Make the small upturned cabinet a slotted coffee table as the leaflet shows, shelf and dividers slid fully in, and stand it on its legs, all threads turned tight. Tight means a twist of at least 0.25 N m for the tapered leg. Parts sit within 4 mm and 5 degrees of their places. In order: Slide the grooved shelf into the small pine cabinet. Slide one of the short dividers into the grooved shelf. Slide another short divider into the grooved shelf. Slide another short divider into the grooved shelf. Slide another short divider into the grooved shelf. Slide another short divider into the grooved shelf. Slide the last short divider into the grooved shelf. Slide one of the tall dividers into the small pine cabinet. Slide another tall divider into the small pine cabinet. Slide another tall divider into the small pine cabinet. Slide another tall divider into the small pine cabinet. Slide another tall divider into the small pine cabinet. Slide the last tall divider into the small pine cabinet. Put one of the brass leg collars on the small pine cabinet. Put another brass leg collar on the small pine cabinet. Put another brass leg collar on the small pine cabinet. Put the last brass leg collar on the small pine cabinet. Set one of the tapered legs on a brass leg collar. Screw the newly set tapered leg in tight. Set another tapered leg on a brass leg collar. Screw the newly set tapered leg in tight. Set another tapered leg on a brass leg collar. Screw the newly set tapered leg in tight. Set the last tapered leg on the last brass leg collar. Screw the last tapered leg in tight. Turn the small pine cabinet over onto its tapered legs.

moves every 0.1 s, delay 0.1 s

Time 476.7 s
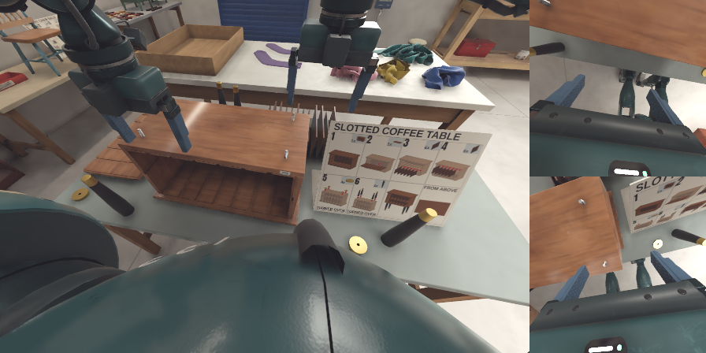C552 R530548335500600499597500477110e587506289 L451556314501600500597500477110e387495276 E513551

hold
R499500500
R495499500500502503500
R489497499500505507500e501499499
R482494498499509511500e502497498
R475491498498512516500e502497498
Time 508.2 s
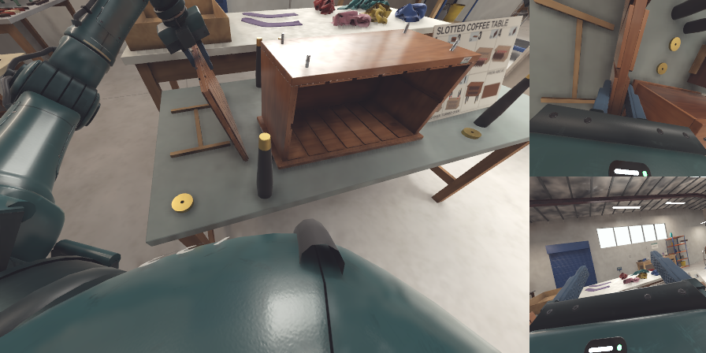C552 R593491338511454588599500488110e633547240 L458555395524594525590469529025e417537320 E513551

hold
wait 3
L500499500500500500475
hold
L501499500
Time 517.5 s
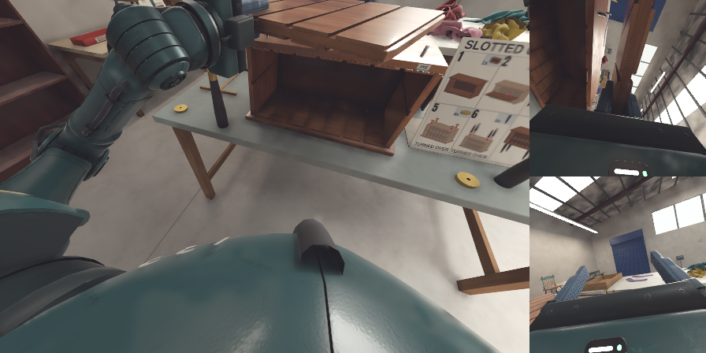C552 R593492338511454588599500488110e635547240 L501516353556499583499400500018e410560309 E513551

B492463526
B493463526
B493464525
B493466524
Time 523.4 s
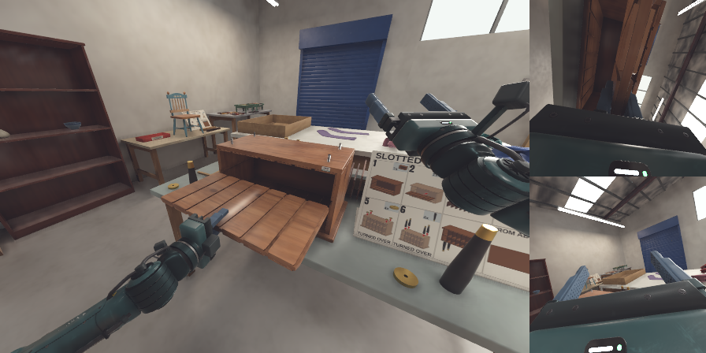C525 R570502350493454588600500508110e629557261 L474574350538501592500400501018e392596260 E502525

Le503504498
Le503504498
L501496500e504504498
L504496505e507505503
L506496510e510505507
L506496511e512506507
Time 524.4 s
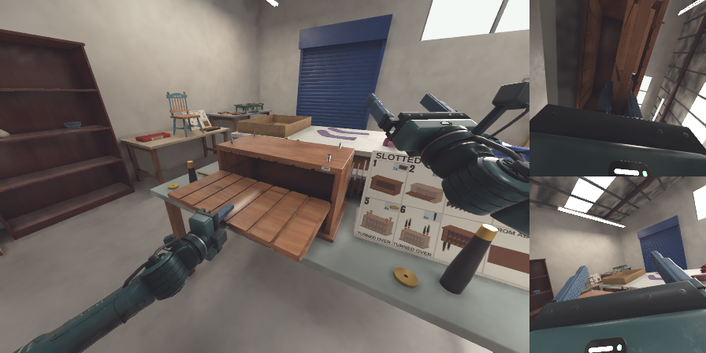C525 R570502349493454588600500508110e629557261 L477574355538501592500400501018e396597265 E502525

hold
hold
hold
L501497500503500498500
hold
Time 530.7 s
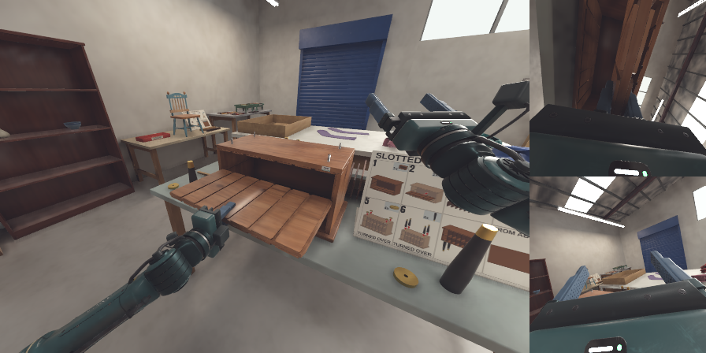C525 R570502350493454588600500508110e629557261 L478573356537501593499400501018e398599266 E502525

L498500498502499498500
L499500500
L501498501
L503497503
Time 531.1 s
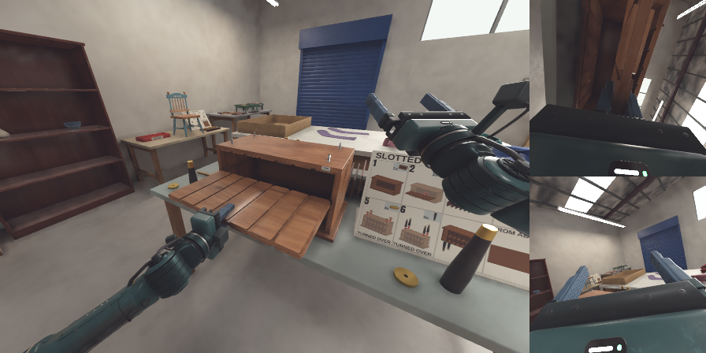C525 R570502350493454588600500508110e629557261 L477575356536501593499400501018e399599265 E502525

L503497504
L503497504
L503497504
L504496504
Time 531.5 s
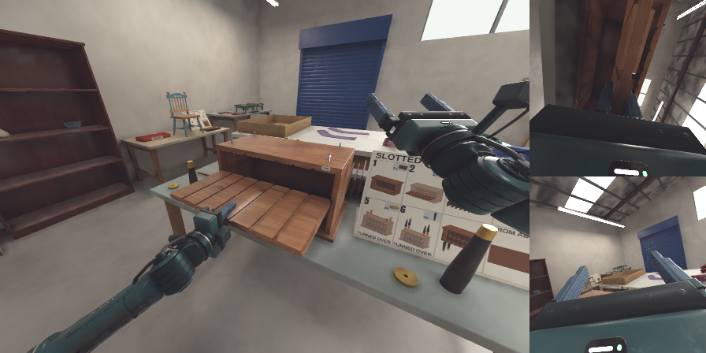C525 R570502350493454588600500508110e629557261 L478575358535501593499400501018e401600266 E502525

L500498499
hold
L499497498
hold
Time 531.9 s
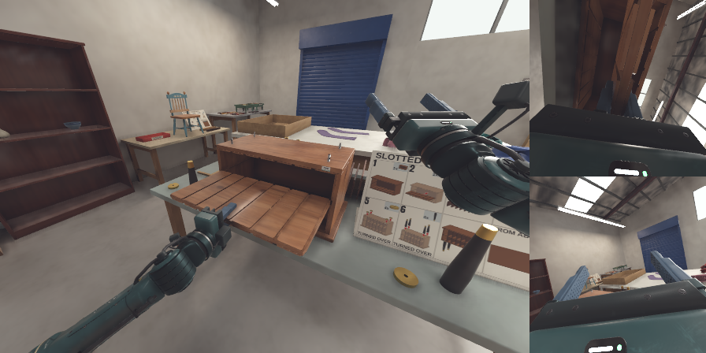C525 R570502349493454588600500508110e629557261 L478575357536501593499400501018e400600266 E502525

hold
hold
L499495498
L498495497
L498496496
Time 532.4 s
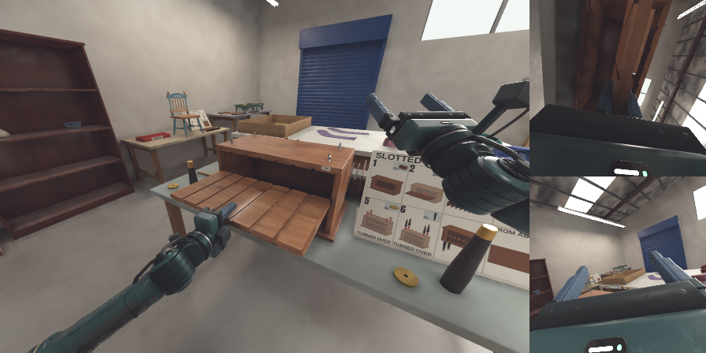C525 R570502350493454588600500508110e629557261 L478575357537501593499400501018e399600266 E502525

L499497497
L499497498
L499497499
hold
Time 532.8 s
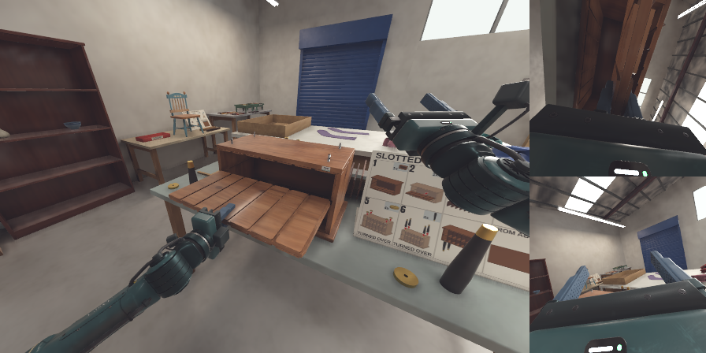C525 R570502350493454588600500508110e629557261 L477575356537501593499400501018e399600265 E502525

L500496499
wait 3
L500496500
L500494499
L500493499503501499500
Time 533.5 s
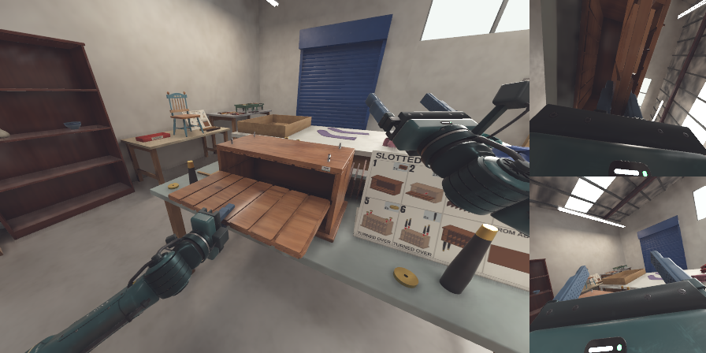C525 R570502350493454588600500508110e629557261 L477575356537501593499400502018e399599265 E502525

L501493500
L502494502
L502496504
L503497504503500498500
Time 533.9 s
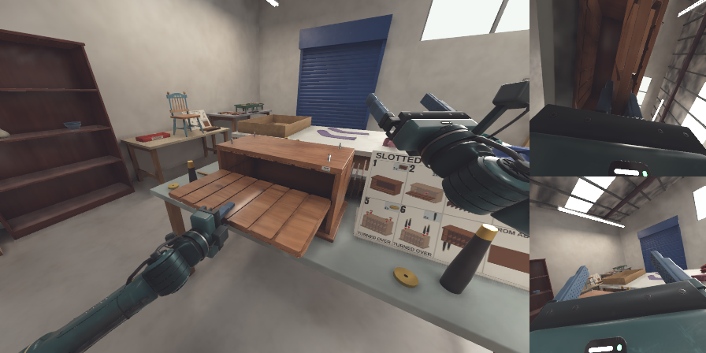C525 R570502350493454588600500508110e629557261 L477573356537501593499400501018e399599266 E502525

L503497504
L503496503
L502496504
L503497505
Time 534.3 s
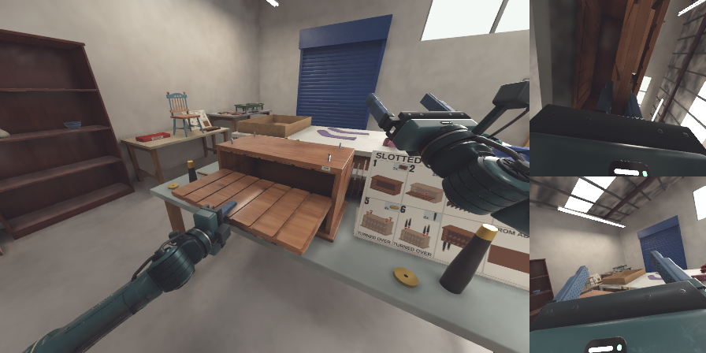C525 R570502350493454588600500508110e629557261 L479573358538500592499400501018e400599267 E502525

L500498499
L498497497
hold
hold
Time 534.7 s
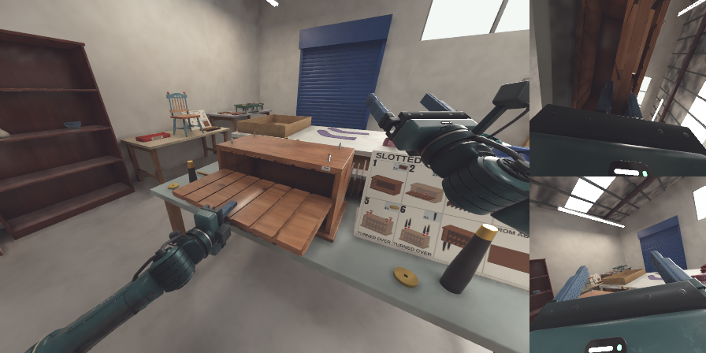C525 R570502349493454588600500508110e629557261 L478573358538500593499400501018e400599267 E502525

hold
hold
L499496498
L498496496
L498496496
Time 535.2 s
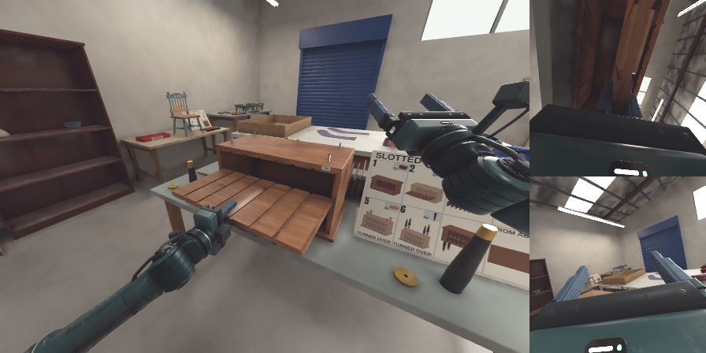C525 R570502350493454588600500508110e629557261 L478573357537500593499400501018e400599266 E502525

L498497497
hold
L499497499
hold
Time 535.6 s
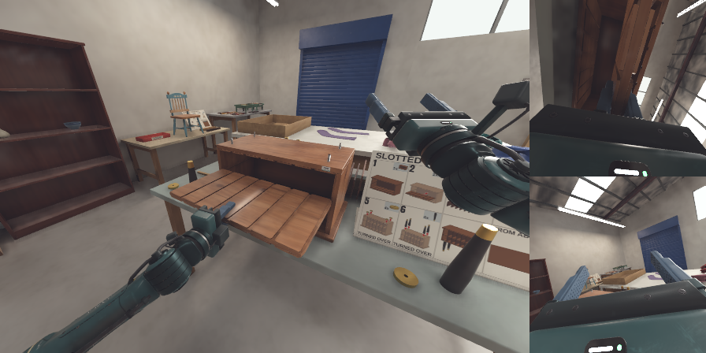C525 R570502350493454588600500508110e629557261 L477573356537500593499400501018e399599265 E502525

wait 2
L500498499
L499500498
L499501498
L499501499502499499500
